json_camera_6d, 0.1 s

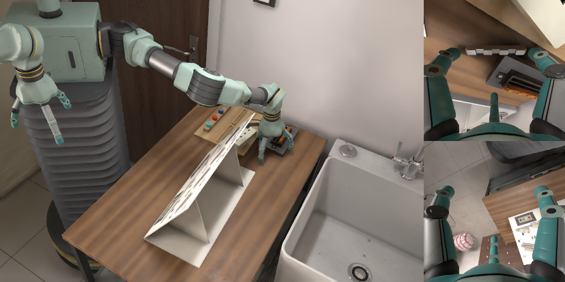R -441 -51 991, -6 71 70, 99 -5 13, 142, tips 0 -82 147, 71 41 147, -71 41 147. L 221 23 1390, 8 72 69, -44 -60 67, 128, tips 0 72 147, 62 -36 147, -62 -36 147. Base. Camera 1853, 6 -72 -70
{"right": {"position": [-0.441, -0.051, 0.991], "rotation": [-0.129, -0.700, 0.703, 0.990, -0.050, 0.132], "gripper": 0.142, "thumb": [0.000, -0.082, 0.147], "index": [0.071, 0.041, 0.147], "middle": [-0.071, 0.041, 0.147]}, "left": {"position": [0.221, 0.023, 1.390], "rotation": [-0.895, 0.359, -0.266, -0.439, -0.596, 0.673], "gripper": 0.128, "thumb": [0.000, 0.072, 0.147], "index": [0.062, -0.036, 0.147], "middle": [-0.062, -0.036, 0.147]}, "base": [0.000, 0.000, 0.000]}

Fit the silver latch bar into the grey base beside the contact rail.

{"right": {"position": [-0.441, -0.051, 0.991], "rotation": [-0.129, -0.698, 0.704, 0.990, -0.051, 0.131], "gripper": 0.142, "thumb": [0.000, -0.082, 0.147], "index": [0.071, 0.041, 0.147], "middle": [-0.071, 0.041, 0.147]}, "left": {"position": [0.219, 0.022, 1.391], "rotation": [-0.885, 0.415, -0.213, -0.433, -0.562, 0.705], "gripper": 0.129, "thumb": [0.000, 0.072, 0.146], "index": [0.063, -0.036, 0.147], "middle": [-0.063, -0.036, 0.146]}, "base": [0.000, 0.000, 0.000]}
